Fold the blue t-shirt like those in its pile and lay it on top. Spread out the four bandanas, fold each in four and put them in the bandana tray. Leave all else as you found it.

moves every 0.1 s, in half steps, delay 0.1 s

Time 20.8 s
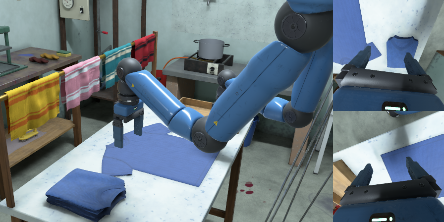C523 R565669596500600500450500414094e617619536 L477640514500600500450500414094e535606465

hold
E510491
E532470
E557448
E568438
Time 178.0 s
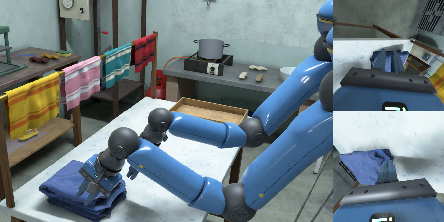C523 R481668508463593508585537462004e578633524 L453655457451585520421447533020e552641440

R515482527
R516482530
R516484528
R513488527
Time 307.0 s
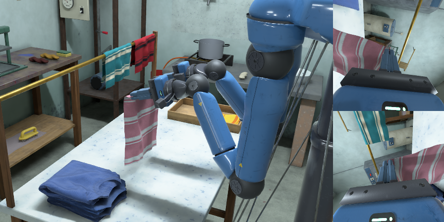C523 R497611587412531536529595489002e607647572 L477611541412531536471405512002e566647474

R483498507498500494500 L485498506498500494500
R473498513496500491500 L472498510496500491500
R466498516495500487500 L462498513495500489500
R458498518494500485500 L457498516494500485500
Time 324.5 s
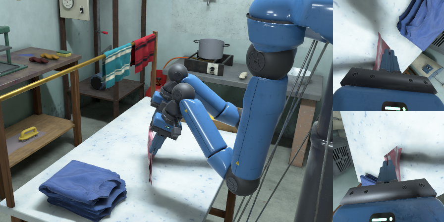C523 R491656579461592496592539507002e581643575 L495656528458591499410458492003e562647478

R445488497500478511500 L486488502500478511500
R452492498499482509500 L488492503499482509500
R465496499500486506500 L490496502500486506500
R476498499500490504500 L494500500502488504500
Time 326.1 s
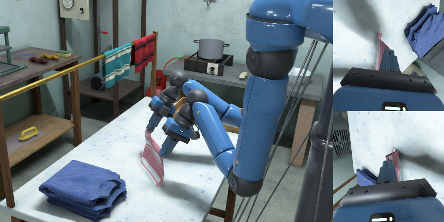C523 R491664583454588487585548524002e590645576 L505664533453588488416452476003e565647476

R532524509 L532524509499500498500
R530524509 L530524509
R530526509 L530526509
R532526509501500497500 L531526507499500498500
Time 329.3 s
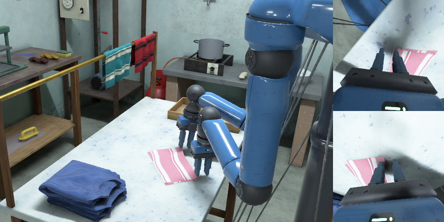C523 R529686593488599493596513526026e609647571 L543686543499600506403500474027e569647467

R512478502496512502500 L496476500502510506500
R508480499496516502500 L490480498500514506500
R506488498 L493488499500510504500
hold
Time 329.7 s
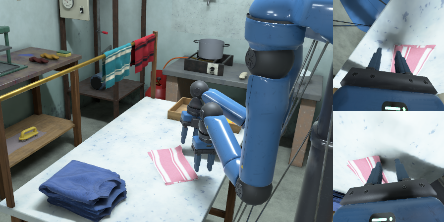C523 R531681594487599492597514518038e610647571 L542681543496600507402497481039e569647467

hold
hold
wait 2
R500494494498514501506 L488494498500514504506
R498488486498528501511 L475488497499528509511
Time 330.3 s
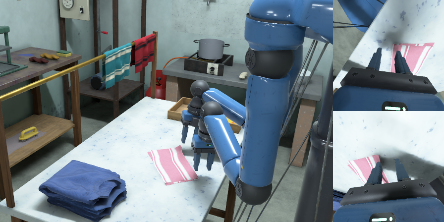C523 R532681593487599492598514516038e611647571 L542681543495600507401496484039e569647467

R499488481498534501500 L469486498499532509500
R498492479497536499515 L464488497499534507514
R495494476497538499500 L463492500499536507500
R495496476498536501504 L462496503499536507503
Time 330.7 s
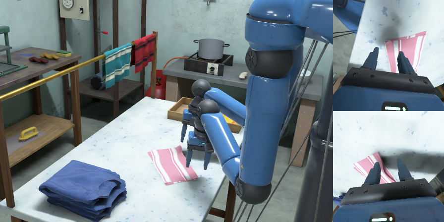C523 R531679590485599494599514493053e612647571 L535678542491599508401491506054e569647468

R497498477498534501500 L464498506498536505500
R498498479497534499503 L467498509497534503504
R499500481495534498500 L468500511498534501500
R500502480495534498503 L467500514497534499503
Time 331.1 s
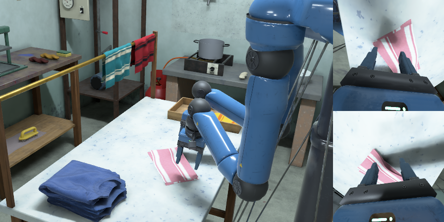C523 R530678584484599497593514466060e613647571 L527678544490599509406488533061e567647472

R502502480495532498500 L467502514497534499500
R500502480495532498503 L465502515497534499500
R500502480494534496500 L465502515497534499500
R502502478494534496500 L467502514497534499504
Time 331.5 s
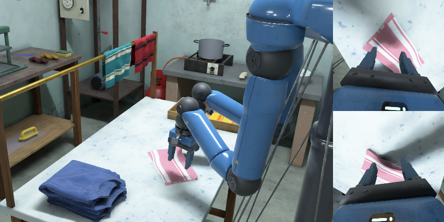C523 R531679580485599497581511442066e614647571 L520678547494599509419490557064e564647478

R502504478494532496500 L467502514497532497500
R502504478497532497503 L467504514497532497500
R502504478497532497500 L469506515497534499500
R501506476498532494500 L472506516497534499500
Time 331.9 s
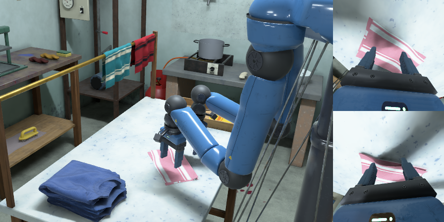C523 R531680575487599497563506423069e614647571 L512679550498600508436493576068e558646484

R501508476498532494500 L475508519497532497500
R500510474498532494500 L477510523495532498503
R501510476499530492500 L481510521495530498500
R502508480499526492500 L484510520495526498500
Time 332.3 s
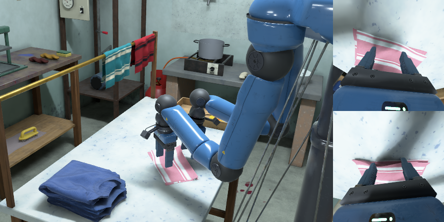C523 R531682570490600498542502409069e613647572 L506681554502600505458496591068e553644491

R502506484498518494500 L489508515496518500500
R500504489498512496500 L494504511498512501500
R500502494 L498502505500506500500
hold
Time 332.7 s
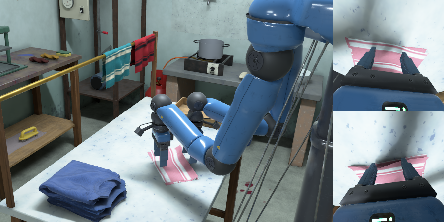C523 R531683566495600499527500404069e610647572 L503683558503600501473500596071e549642496

R502500499500500500500
hold
R500500500
R498502501 L498502501
R496506502 L498506501500502500500
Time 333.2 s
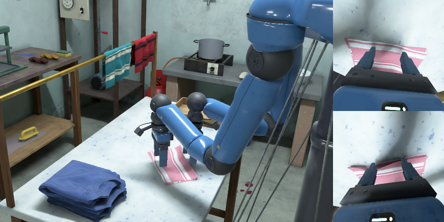C523 R531683566495600499527500404069e611647572 L503683558503600501473500596071e549642496

R494510502 L496510502501502497500
R493512503500502500500 L496512502
R491514504 L496516500
R491516504501502497500 L496518500501502497500
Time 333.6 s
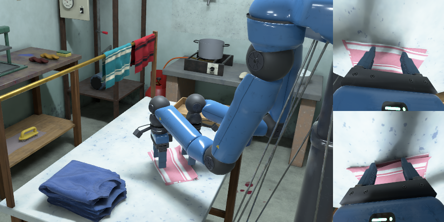C523 R530685566495600499527500404069e610647572 L503686558505600502474500596071e549642496

R492516501 L494516500
R492514501 L494514500
R494510502 L496510502499500498500
R496508502 L498506501499500498497
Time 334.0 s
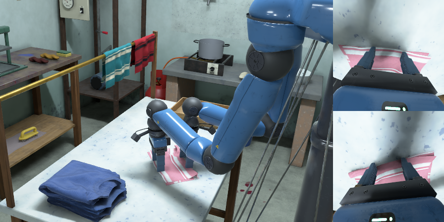C523 R528689567496600499526500403069e608647572 L501689558506600502475499597071e548642496

L500508500500500500496
L500508500500500500509
hold
hold
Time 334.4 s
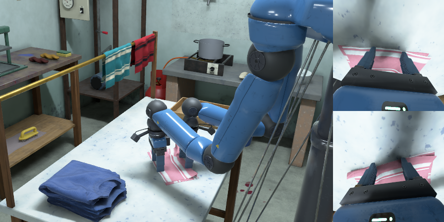C523 R528689567496600499526500403069e608647572 L501689559506600502475499597067e548642496

hold
hold
hold
hold
R498506501502502499496 L501508497499500498496
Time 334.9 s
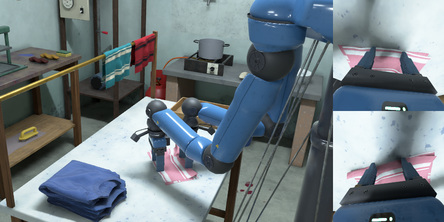C523 R528689567496600499526500403069e608647572 L501689559506600502475499597069e547642496

hold
R498506501500500500500
hold
hold
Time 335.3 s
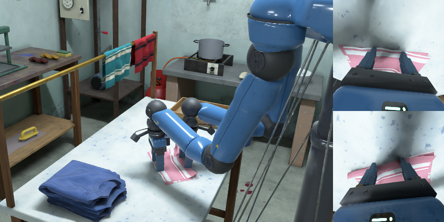C523 R528689567497600499525500403065e607647572 L501689559506600502475499597065e547642496

hold
R499506503500500500495 L500508500499500498495
hold
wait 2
R500506500502500499496 L501508497500500500496
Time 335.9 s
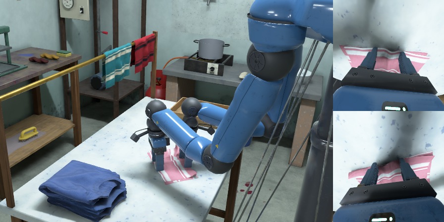C523 R527689567496600499525500403060e608647572 L501689559507600502475499597061e547642496

hold
hold
hold
R501506502500500500496 L502508499499500498495
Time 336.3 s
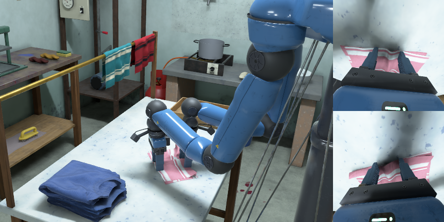C523 R527689567497600499525500403057e607647572 L501689559506600502475499597057e548642496

hold
hold
hold
R500506500502500499495 L500508500499500498496
hold
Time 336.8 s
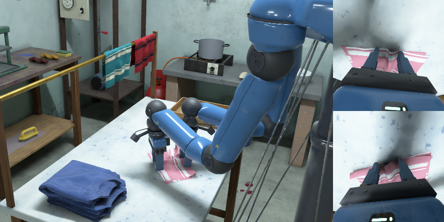C523 R527689567496600499525500403053e608647572 L501689559506600502475499597052e547642496

hold
hold
R501506502500500500496 L501508497500500500496
hold
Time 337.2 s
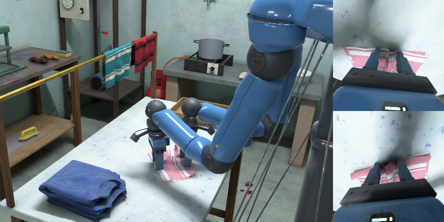C523 R528689567496600499525500403044e607647572 L501689559507600503475499597044e547642496

hold
hold
R501506502502500499495 L502508499499500498495
hold
hold
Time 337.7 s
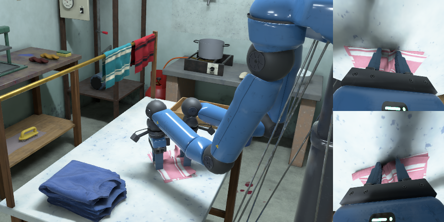C523 R528689567496600499525500403039e608647572 L501689559506600502475499597039e547642496

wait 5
R501506502502500499494 L502508499499500498494
hold
hold
hold
hold
R499506503500500500500
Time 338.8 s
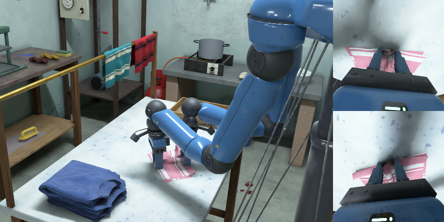C523 R528689567497600499525500403034e608647572 L501689559507600503475499597033e547642496

R499506503500500500494 L501508497500500500494
hold
hold
hold
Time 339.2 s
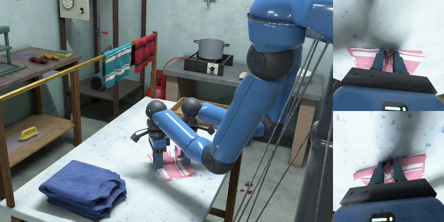C523 R527689567496600499525500403028e607647572 L501689559506600503475499597027e548642496

R501506502502500499494 L502508499497500499494
hold
L500508500499500498500
hold
R500506500500500500493 L502508499499500498494
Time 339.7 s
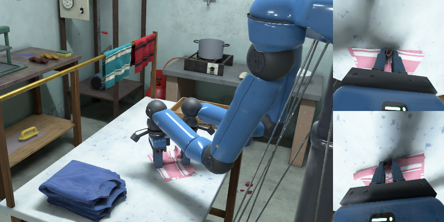C523 R527689567496600499525500403023e607647572 L501689559506600502475499597022e547642496

hold
R501506502
L501508497
R501506502502500499494 L501508497499500498495
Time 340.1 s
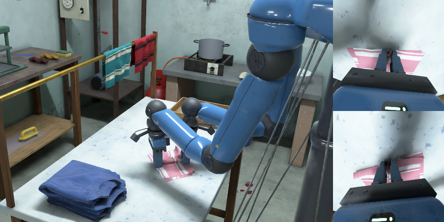C523 R527689567496600499525500403016e608647572 L501689559506600502475499597016e547642496

hold
hold
hold
R501506502499500498495 L501508497499500498496
hold
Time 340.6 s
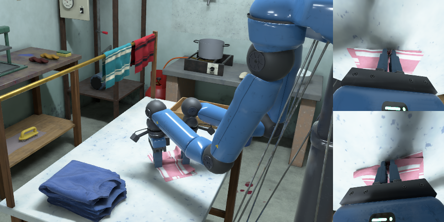C523 R527689567496600499525500403012e608647572 L501689559507600503475499597011e547642496

hold
hold
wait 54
R502500499502498499500 L501500497498498501500
R500490500502496499500 L501490497496496502500
